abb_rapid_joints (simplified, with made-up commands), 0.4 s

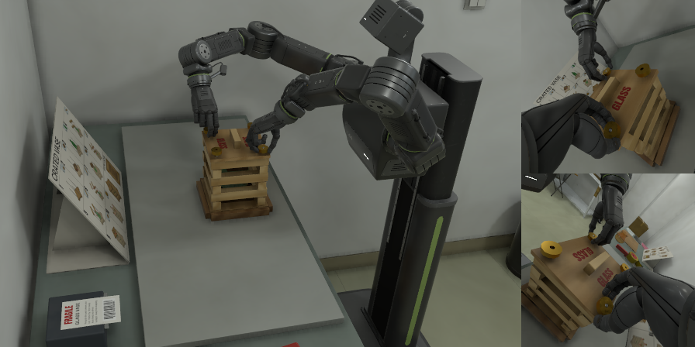R joints 107 39 -98 84 132 -72 -54, 524 -101 1053, 0 0 -100, -9 100 0, 32, tips 12 17 105, 20 61 105, 5 62 105, -8 34 55, -18 32 50. L joints 145 28 -123 131 87 -46 79, 405 22 1052, 0 0 -100, -90 43 0, 19, tips 12 -23 104, 19 -55 105, 5 -54 104, -8 -34 53, -18 -33 48. Torso joints 667. Base. Camera 770 1274 1788, -24 -82 -53, -97 25 5
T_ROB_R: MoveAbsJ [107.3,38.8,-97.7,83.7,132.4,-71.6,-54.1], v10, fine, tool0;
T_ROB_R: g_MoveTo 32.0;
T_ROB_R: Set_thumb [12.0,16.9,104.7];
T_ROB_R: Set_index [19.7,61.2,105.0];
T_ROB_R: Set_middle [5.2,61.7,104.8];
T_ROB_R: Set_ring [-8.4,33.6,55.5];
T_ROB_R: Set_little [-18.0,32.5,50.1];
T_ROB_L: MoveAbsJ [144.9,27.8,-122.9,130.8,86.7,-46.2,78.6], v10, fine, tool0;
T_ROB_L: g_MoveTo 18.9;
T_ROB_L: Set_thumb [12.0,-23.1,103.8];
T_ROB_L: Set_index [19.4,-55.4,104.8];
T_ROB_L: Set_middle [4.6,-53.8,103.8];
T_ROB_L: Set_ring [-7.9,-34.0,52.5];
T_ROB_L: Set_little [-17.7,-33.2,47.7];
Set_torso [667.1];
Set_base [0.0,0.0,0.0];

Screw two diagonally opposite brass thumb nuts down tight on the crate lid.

T_ROB_R: MoveAbsJ [107.4,38.9,-97.6,83.9,132.4,-71.6,-54.1], v10, fine, tool0;
T_ROB_R: g_MoveTo 31.9;
T_ROB_R: Set_thumb [11.7,16.5,104.7];
T_ROB_R: Set_index [19.8,61.1,105.0];
T_ROB_R: Set_middle [5.2,61.8,104.9];
T_ROB_R: Set_ring [-8.5,33.4,55.0];
T_ROB_R: Set_little [-17.5,32.5,49.5];
T_ROB_L: MoveAbsJ [138.1,35.4,-119.9,127.4,97.2,-38.9,41.6], v80, fine, tool0;
T_ROB_L: g_MoveTo 3.5;
T_ROB_L: Set_thumb [15.5,-47.0,94.3];
T_ROB_L: Set_index [18.7,-43.4,101.6];
T_ROB_L: Set_middle [4.4,-45.5,100.5];
T_ROB_L: Set_ring [-8.8,-33.9,49.3];
T_ROB_L: Set_little [-17.3,-33.3,45.0];
Set_torso [666.3];
Set_base [0.2,0.0,0.0];
